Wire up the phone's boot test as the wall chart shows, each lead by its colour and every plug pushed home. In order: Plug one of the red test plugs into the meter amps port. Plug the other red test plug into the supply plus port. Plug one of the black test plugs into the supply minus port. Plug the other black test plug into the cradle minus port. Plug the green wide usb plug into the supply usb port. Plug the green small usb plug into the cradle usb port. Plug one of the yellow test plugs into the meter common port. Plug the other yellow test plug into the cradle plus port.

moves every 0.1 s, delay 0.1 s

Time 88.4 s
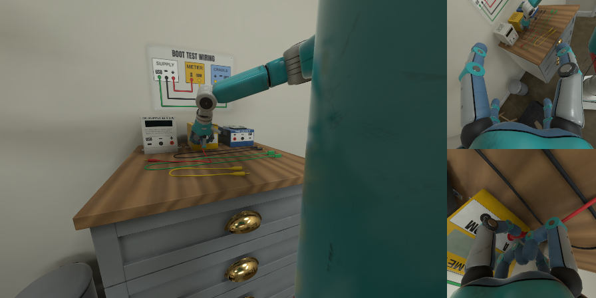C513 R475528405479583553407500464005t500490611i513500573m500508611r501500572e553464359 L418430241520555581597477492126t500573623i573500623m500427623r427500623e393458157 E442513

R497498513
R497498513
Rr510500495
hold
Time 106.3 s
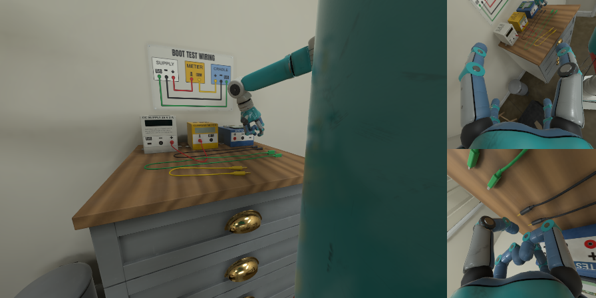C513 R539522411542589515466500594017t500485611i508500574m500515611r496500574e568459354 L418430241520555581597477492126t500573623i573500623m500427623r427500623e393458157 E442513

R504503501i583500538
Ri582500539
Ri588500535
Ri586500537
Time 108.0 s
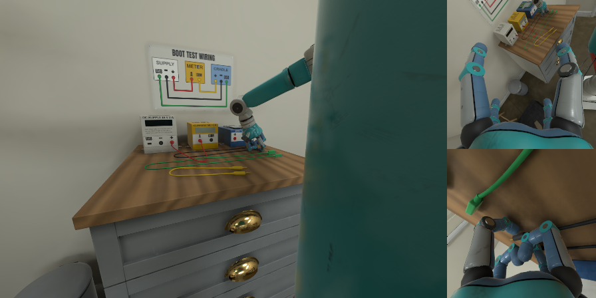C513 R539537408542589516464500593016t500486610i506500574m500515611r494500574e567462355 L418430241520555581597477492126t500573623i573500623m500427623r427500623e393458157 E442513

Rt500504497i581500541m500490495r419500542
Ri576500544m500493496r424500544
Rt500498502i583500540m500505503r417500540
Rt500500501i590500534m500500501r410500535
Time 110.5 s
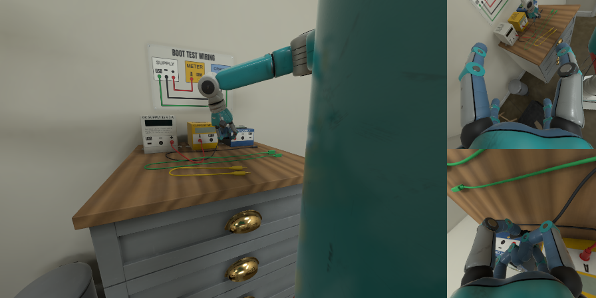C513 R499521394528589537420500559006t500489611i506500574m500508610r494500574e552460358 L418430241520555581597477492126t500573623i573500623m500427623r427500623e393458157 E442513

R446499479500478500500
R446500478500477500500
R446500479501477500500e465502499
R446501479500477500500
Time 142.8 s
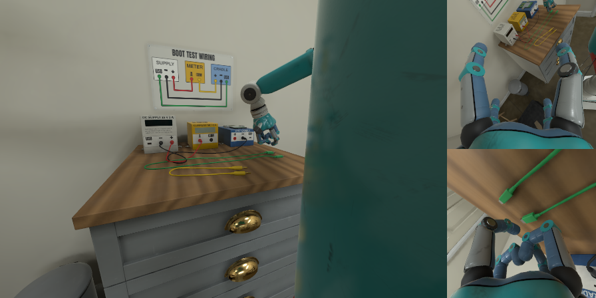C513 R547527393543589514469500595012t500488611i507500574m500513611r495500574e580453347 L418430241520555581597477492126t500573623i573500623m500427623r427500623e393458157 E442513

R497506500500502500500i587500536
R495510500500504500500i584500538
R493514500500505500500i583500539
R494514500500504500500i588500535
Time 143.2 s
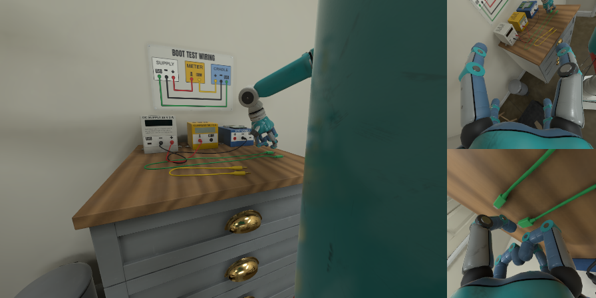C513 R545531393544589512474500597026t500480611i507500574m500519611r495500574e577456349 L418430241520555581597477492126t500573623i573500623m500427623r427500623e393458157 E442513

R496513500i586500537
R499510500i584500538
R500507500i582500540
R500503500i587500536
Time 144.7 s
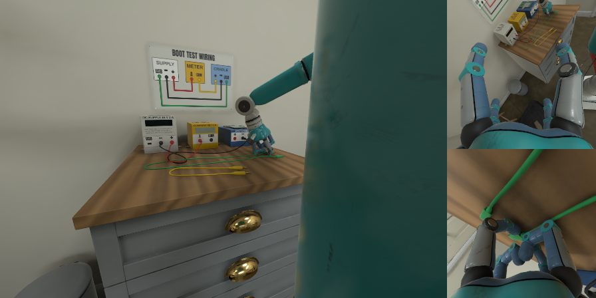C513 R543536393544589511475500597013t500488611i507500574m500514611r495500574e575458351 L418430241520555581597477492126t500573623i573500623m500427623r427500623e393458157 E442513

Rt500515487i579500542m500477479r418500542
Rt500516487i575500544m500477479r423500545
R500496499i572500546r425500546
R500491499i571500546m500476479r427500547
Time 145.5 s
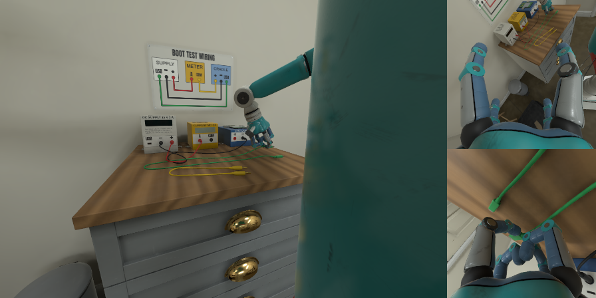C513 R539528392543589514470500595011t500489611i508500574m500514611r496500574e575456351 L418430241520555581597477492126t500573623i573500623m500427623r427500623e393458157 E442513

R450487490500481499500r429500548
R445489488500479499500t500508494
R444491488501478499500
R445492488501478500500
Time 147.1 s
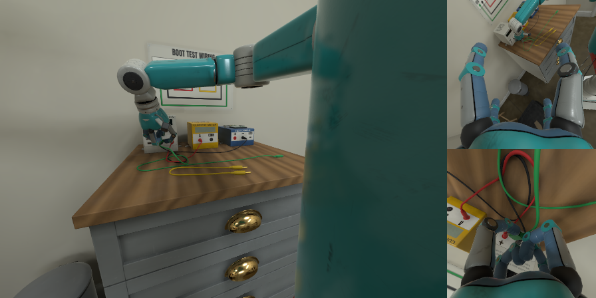C513 R443522374499587550400501497011t500488611i507500574m500513611r496500574e515469354 L418429241520555581597477492126t500573623i573500623m500427623r427500623e394458157 E442513

R467507508501478501500t500513490m500482486
R482509515501481500500t500514488m500479483e497503499
R493508516500486500500m500478482
R497505512500491501500t500511491i566500548m500483487r430500548
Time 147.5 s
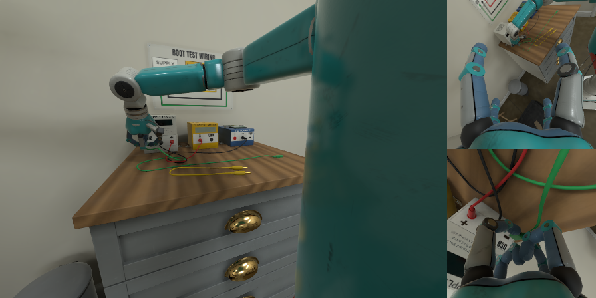C513 R432526379485587548405501469011t500489611i508500574m500513611r496500574e512471353 L418430241520555581597477492126t500573623i573500623m500427623r427500623e393458157 E442513

R499502506500495501500t500507494m500487492r431500549
Rr430500548
Ri567500548
Rr429500548
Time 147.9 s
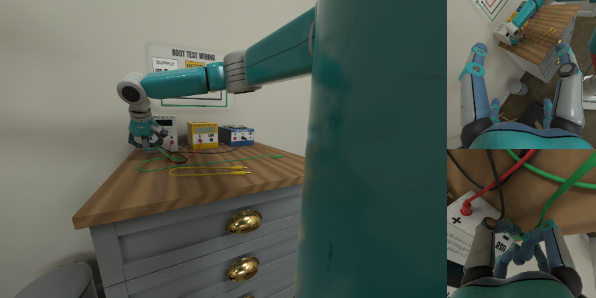C513 R432527381482586547406500465011t500489611i507500574m500513611r496500574e513471354 L418430241520555581597477492126t500573623i573500623m500427623r427500623e393458157 E442513

hold
hold
hold
hold
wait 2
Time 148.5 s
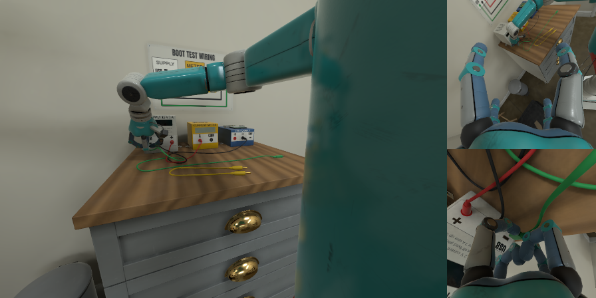C513 R432527381482586547406500465011t500488611i507500574m500513611r496500574e513471354 L418430241520555581597477492126t500573623i573500623m500427623r427500623e393458157 E442513

R501498500502501501500
R501498501505502502500
R500499502506503502500
R500499503506503502500
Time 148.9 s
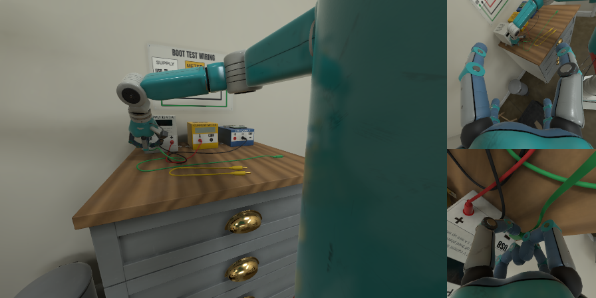C513 R432527381482583552405500468011t500488611i507500574m500513611r496500574e513472354 L418430241520555581597477492126t500573623i573500623m500427623r427500623e393458157 E442513

R500499503505503501500
R501499503504502501500
R500499502
R500499502
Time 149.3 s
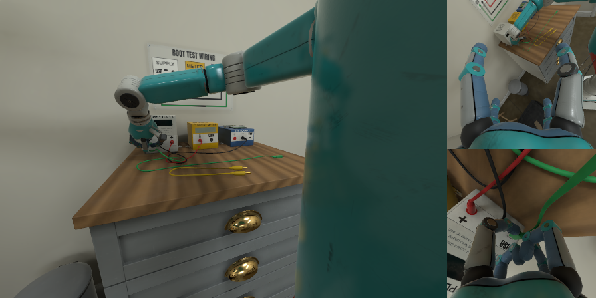C513 R431527383482580557404500470011t500488611i507500574m500513611r496500574e512472353 L418430241520555581597477492126t500573623i573500623m500427623r427500623e393458157 E442513

R499499502
R499499502
R499499501
R499499501
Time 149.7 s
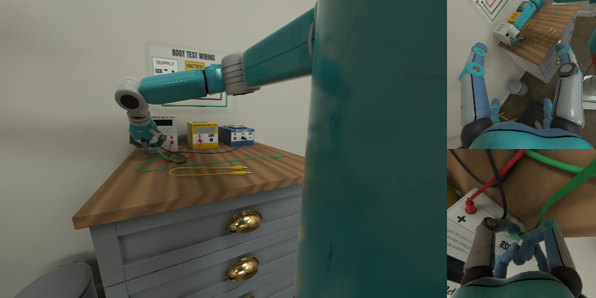C513 R431527384482580557404500471011t500488611i507500574m500513611r496500574e512473353 L418430241520555581597477492126t500573623i573500623m500427623r427500623e393458157 E442513

R499500502
R499500502
R499499501
R499499501i568500547m500487491
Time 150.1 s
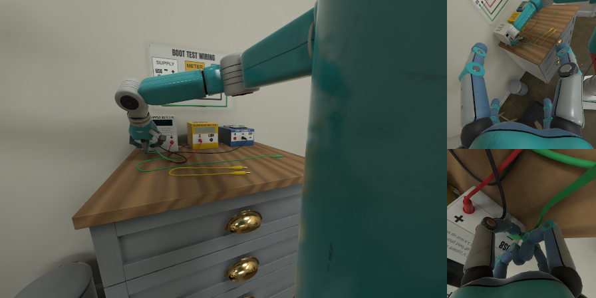C513 R430528385482580557404500470011t500488611i507500574m500513611r496500574e511473353 L418430241520555581597477492126t500573623i573500623m500427623r427500623e393458157 E442513

R499499501
R499499502
hold
hold
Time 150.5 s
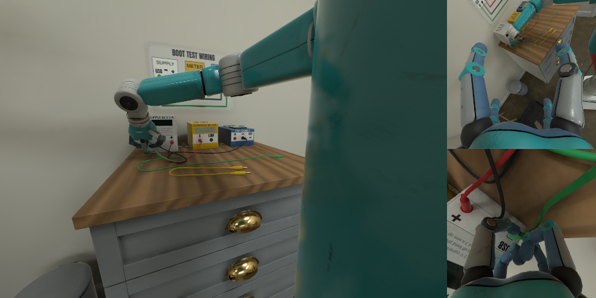C513 R429528385482580557404500470012t500488611i508500574m500512611r496500574e510473353 L418430241520555581597477492126t500573623i573500623m500427623r427500623e393458157 E442513

R501498500t500512492m500484487
hold
hold
hold
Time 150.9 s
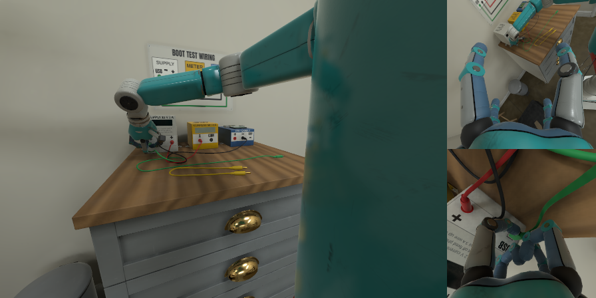C513 R429528385482580557404500470011t500488611i508500574m500513611r496500574e510473353 L418430241520555581597477492126t500573623i573500623m500427623r427500623e393458157 E442513

hold
hold
R500499500500501500500t500513490m500481485
R499499500t500514488m500479482
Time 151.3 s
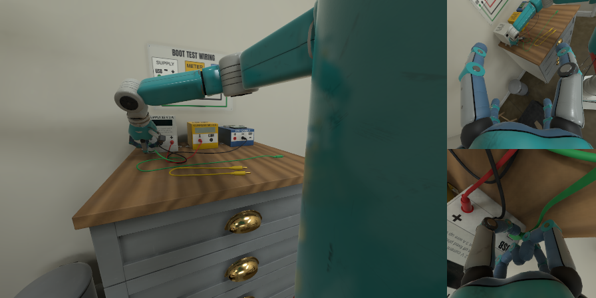C513 R429528385483580558404500471011t500489611i508500574m500513612r496500574e510473352 L418430241520555581597477492126t500573623i573500623m500427623r427500623e393458157 E442513

R499500500t500515487m500476479
R499500500t500516486m500474476
R500499500499498500500
R501497501497497499500
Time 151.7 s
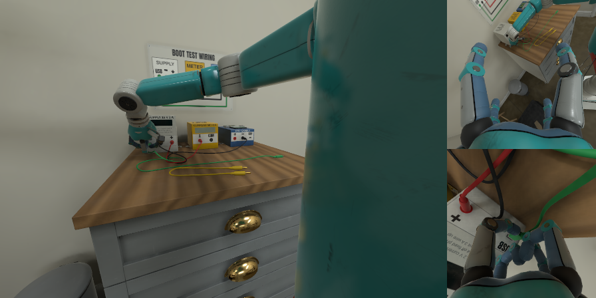C513 R429528385482581557405500470011t500488611i508500574m500513611r496500574e510473352 L418430241520555581597477492126t500573623i573500623m500427623r427500623e393458157 E442513

R502496503495495498500m500475477
R502496505494495498500
R501497506496497499500
R499498507
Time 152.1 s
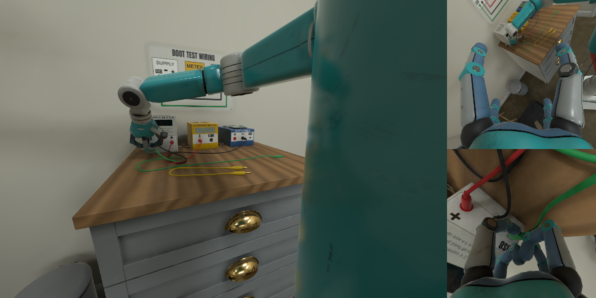C513 R429527386481584550406500465011t500488611i508500574m500513611r496500574e511473353 L418430241520555581597477492126t500573623i573500623m500427623r427500623e393458157 E442513

hold
R500499505500500500500
R500499504
hold
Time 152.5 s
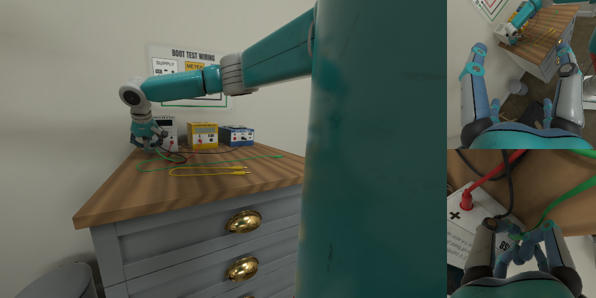C513 R429527386481585550406500465011t500489611i508500574m500513611r496500574e511473353 L418430241520555581597477492126t500573623i573500623m500427623r427500623e393458157 E442513

hold
R500499505
R499499506
R499498508
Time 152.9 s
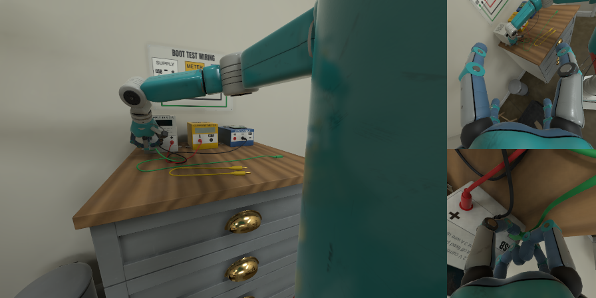C513 R429528387481585550406500465011t500488611i508500574m500513611r496500574e510473353 L418430241520555581597477492126t500573623i573500623m500427623r427500623e393458157 E442513

R499498510
hold
R499499506
hold
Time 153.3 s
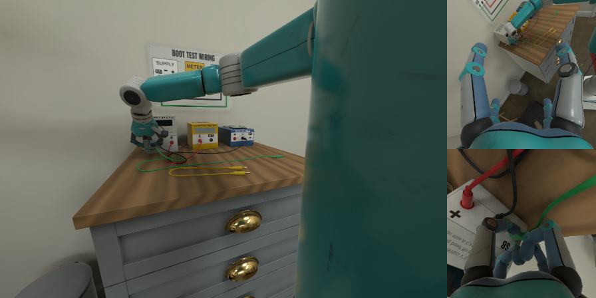C513 R429527388481585550406500465011t500488611i508500574m500513611r496500574e510473353 L418430241520555581597477492126t500573623i573500623m500427623r427500623e393458157 E442513

hold
R500499504
R501499502
R501499501
R501499500
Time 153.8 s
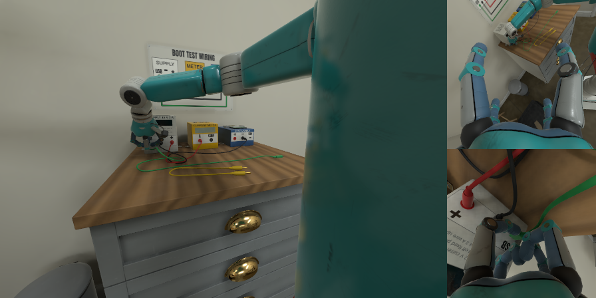C513 R429527387481585550406500465011t500488612i508500574m500513611r496500574e511473353 L418430241520555581597477492126t500573623i573500623m500427623r427500623e393458157 E442513

hold
Rt500516486i567500548m500477479
Rt500514489m500480484r430500548
Rt500515487m500478481r429500548
Rt500513490i547500553m500481485r449500554
Rt500504497i507500541m500493496r492500542
R501499499t500499500i495500514m500501500r505500514
Rt500497500i497500498m500502500r503500498
Rt500496500m500503500
Rt500496500i497500500m500503500r503500499
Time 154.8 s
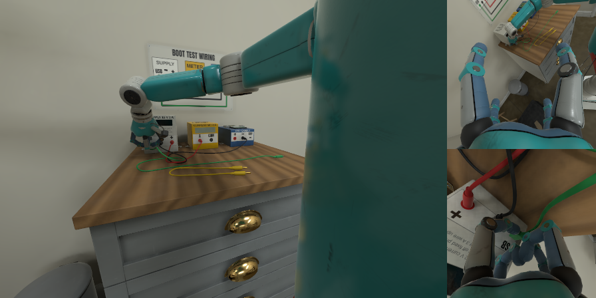C513 R429527387481585550406500465015t500486612i508500570m500515612r496500569e511473353 L418430241520555581597477492126t500573623i573500623m500427623r427500623e393458157 E442513

Ri497500519m500503500r503500520
Rt500497500i518500548r479500550
Rt500497500i560500554r442500556
R502498499t500496500i569500547r428500548
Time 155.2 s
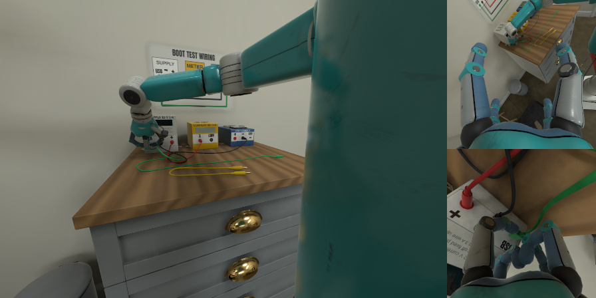C513 R429527387481585550406500465019t500485611i507500574m500517612r495500574e511473353 L418430241520555581597477492126t500573623i573500623m500427623r427500623e393458157 E442513

R502497497t500496501r425500545
R503495495i566500548
R504491492i573500545
R504486490t500500501i570500546r425500545
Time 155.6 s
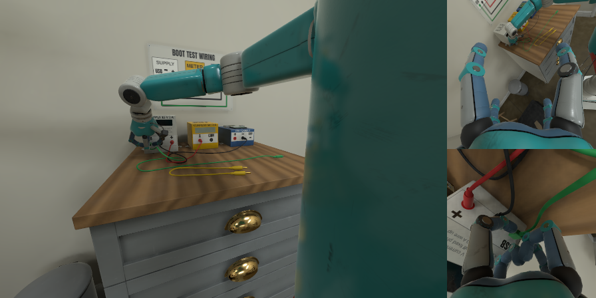C513 R430526386482585550406500465023t500481611i507500574m500518612r495500574e512472353 L418430241520555581597477492126t500573623i573500623m500427623r427500623e393458157 E442513

R504482488t500501500i576500543r418500542
R507478485497501499500t500502500i580500541r414500539
R514475482494503498500i586500537r417500541
R532482487494511499500i582500540r414500539
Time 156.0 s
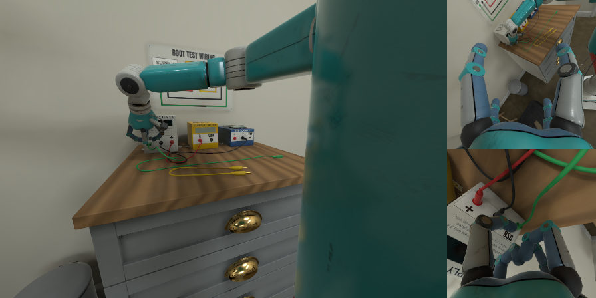C513 R432518380483586548406500466022t500482612i507500574m500518612r495500574e515467354 L418430241520555581597477492126t500573623i573500623m500427623r427500623e393458157 E442513

R549492495497519500500i586500537r411500537e531488509
R558498500499523500500i582500540r416500540
R561499501499524500500i587500536r410500536
R561500501499524500500i585500538r414500539
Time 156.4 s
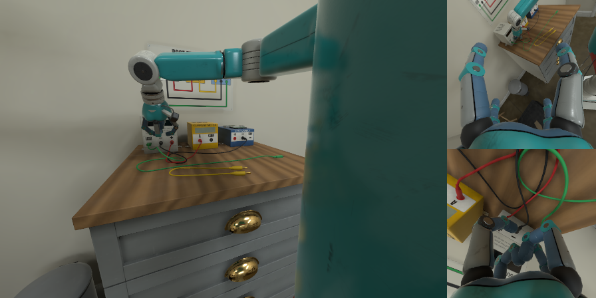C513 R454516378496588547400500493022t500483612i507500574m500518612r495500574e530463358 L418430241520555581597477492126t500573623i573500623m500427623r427500623e393458157 E442513

R563500501499525500500i589500534
R562500501499525500500i581500540
R561500501499525499500i587500536r410500536
R562500502500525499500i585500538
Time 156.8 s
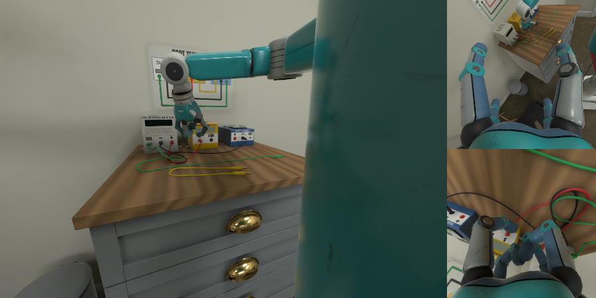C513 R481516379513589544405499530022t500483611i507500574m500518612r495500574e548461358 L418430241520555581597477492126t500573623i573500623m500427623r427500623e393458157 E442513

R561500502500525500500i583500539
R562500501499525500500i588500536
R562499501499525500500i587500537
R562499502500525500500i583500539
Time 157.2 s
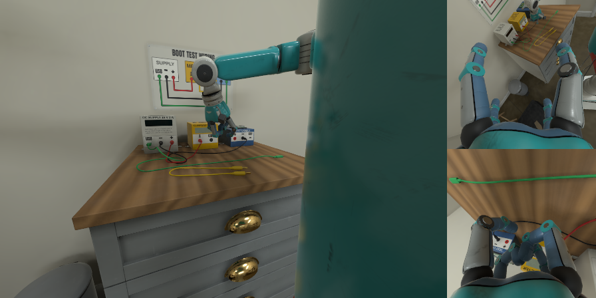C513 R508517379529589536422500563021t500483611i507500574m500518612r495500574e566457354 L418430241520555581597477492126t500573623i573500623m500427623r427500623e393458157 E442513

R562500502500525500500i581500540
R562501502500525500500i588500536
R561502501499524500500i584500539
R551507501499520501500i589500535r413500537
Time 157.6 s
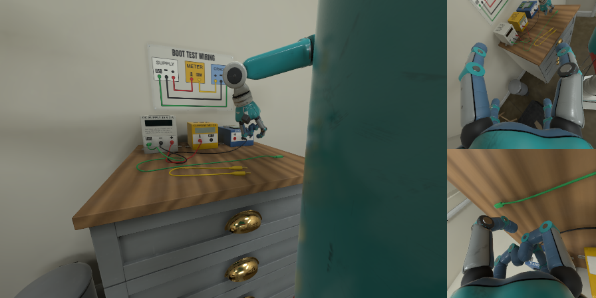C513 R535517380540589523451500587022t500483612i506500574m500518612r494500574e582451345 L418430241520555581597477492126t500573623i573500623m500427623r427500623e393458157 E442513

R541511501500516500500r411500536
R528513501500511500500r413500537
R517511501500507500500r418500541
R508506500r412500536
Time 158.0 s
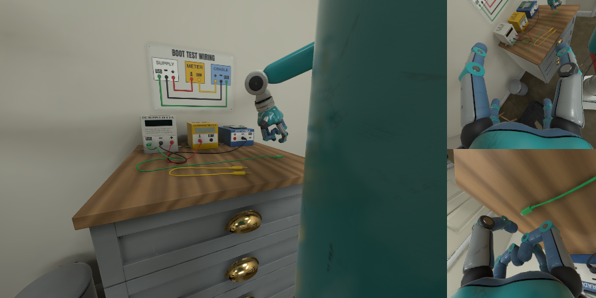C513 R550523380543589513471500596022t500483611i506500574m500518612r494500574e587448341 L418430241520555581597477492126t500573623i573500623m500427623r427500623e393458157 E442513

R503502500r418500541
Rr412500536
Rr418500541
Rt500499500r412500536
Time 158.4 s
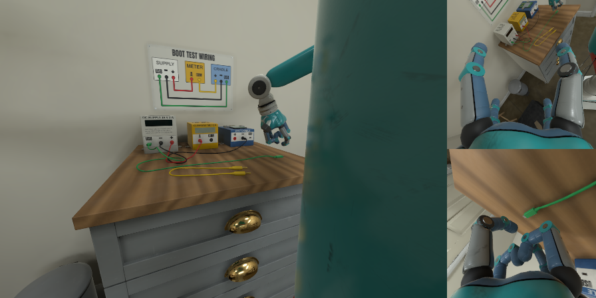C513 R552524380544589513472500596021t500483611i506500574m500518612r494500574e587448341 L418430241520555581597477492126t500573623i573500623m500427623r427500623e393458157 E442513

R498504499r416500540
R497510499500499500500r411500536
R495516498500498500500r416500540
R494519498r411500536
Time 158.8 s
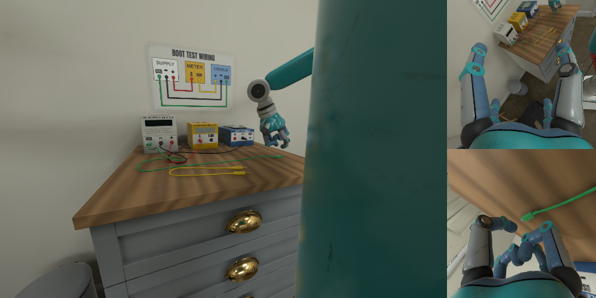C513 R550528380543589513471500596023t500482612i506500574m500518612r494500574e585450343 L418430241520555581597477492126t500573623i573500623m500427623r427500623e393458157 E442513

R495519498500499500500r418500541
R497517499501499500500r412500536
R499512500r411500536
R500508500r413500537
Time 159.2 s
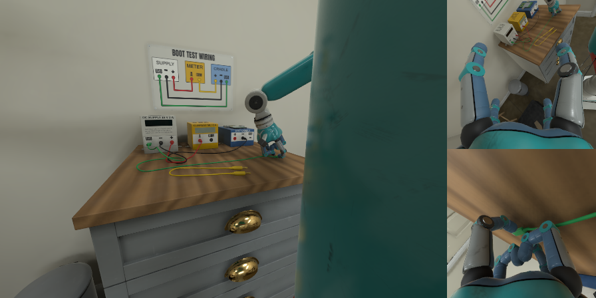C513 R548536379543589514470500595022t500482611i506500574m500518612r494500574e583452345 L418430241520555581597477492126t500573623i573500623m500427623r427500623e393458157 E442513

Rr411500536
Rr413500537
Rr411500536
R500501499r413500537
Rt500503501i591500534m500496500r410500534
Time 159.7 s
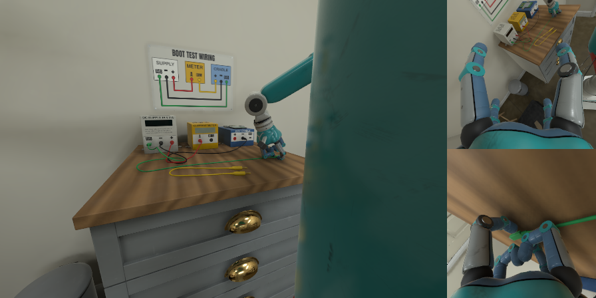C513 R548536380543589515470499595022t500483610i506500574m500518611r494500574e582453346 L418430241520555581597477492126t500573623i573500623m500427623r427500623e393458157 E442513

Rt500505501m500495500
Rt500505501
Rt500505500m500495500
Rt500505501m500495501
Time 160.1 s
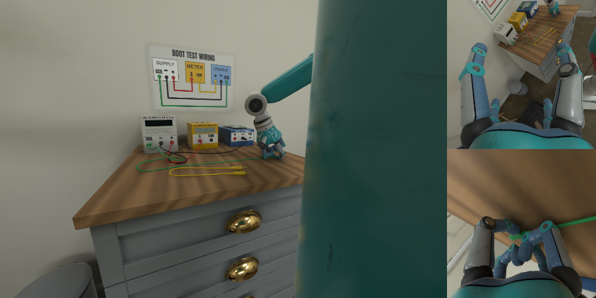C513 R548536379543589514470499595011t500488610i506500574m500513611r494500574e582453346 L418430241520555581597477492126t500573623i573500623m500427623r427500623e393458157 E442513

Rt500503501m500498501
Rt500504497i589500536m500491494r412500536
Rt500511490i584500539m500481484r416500539
Rt500516485i579500542m500474476r421500543
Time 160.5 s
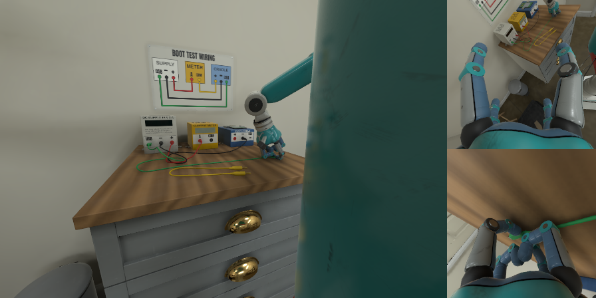C513 R548536379543589514470499595008t500490610i506500574m500511611r494500574e582453346 L418430241520555581597477492126t500573623i573500623m500427623r427500623e393458157 E442513

R501500500i575500545m500475477r425500545
Ri573500546r427500546
Ri572500547r428500547
Ri571500547r429500547
hold
Ri570500547r430500548
R501499501
R501495500
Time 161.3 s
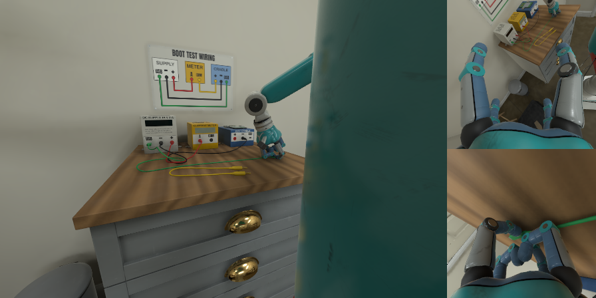C513 R548536379543589515470499595008t500490611i506500574m500511611r494500574e582453346 L418430241520555581597477492126t500573623i573500623m500427623r427500623e393458157 E442513

R501488500499499500500
R500478502500496500500t500514489i569500548m500479482r431500548
R499472506500492500500t500510492i567500549m500484488r433500549
R498474512500484499500t500508494i568500548m500487491
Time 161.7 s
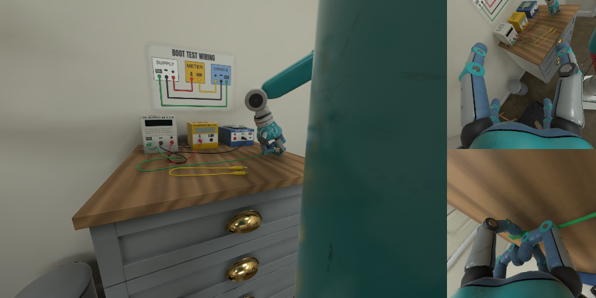C513 R548530380543589516465500594008t500490611i506500574m500511611r494500574e585450343 L418430241520555581597477492126t500573623i573500623m500427623r427500623e393458157 E442513

R497480519500476499500r432500548e507498494
R496485523501471499500i569500548r431500548
R495488523501469499500
R496491524501469498500
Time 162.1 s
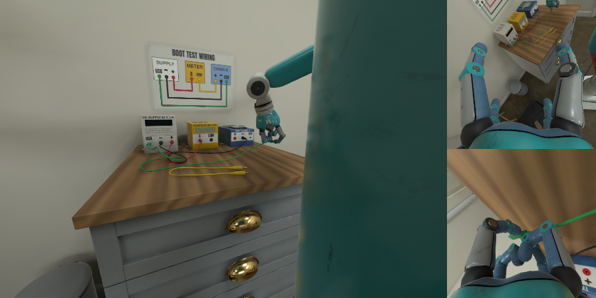C513 R546522389535589531434500575008t500490611i506500574m500511611r494500574e588449340 L418430241520555581597477492126t500573623i573500623m500427623r427500623e393458157 E442513

R496494524502469499500
R496497524502468499500
R496499524501468499500
R496501524501469499500
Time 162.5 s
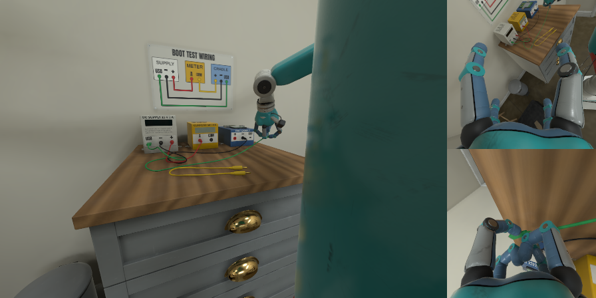C513 R543521400518587545407500537008t500489611i506500574m500510611r494500574e590447338 L418430241520555581597477492126t500573623i573500623m500427623r427500623e393458157 E442513

R496501525501469499500
R495503526501469500500
R494505525501471500500
R493508524501476500500
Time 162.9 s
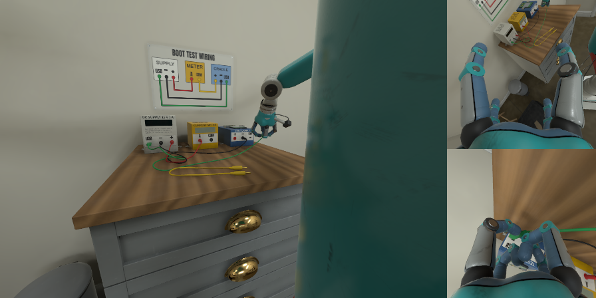C513 R540522411496587549400500492008t500489611i506500574m500510611r494500574e590447338 L418430241520555581597477492126t500573623i573500623m500427623r427500623e393458157 E442513

R493509522501481500500
R495507517501486500500
R497504511500491499500
R499501505
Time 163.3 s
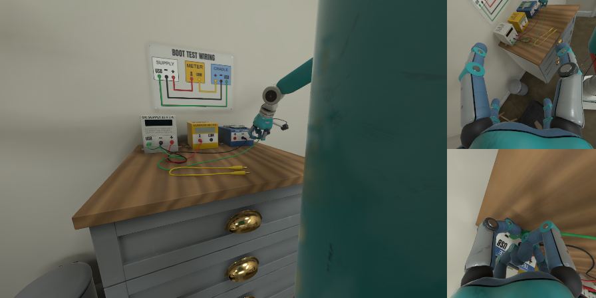C513 R537526420483586547406500467007t500490611i506500574m500511612r494500574e586450342 L418430241520555581597477492126t500573623i573500623m500427623r427500623e393458157 E442513

R500500501501499500500
hold
hold
hold
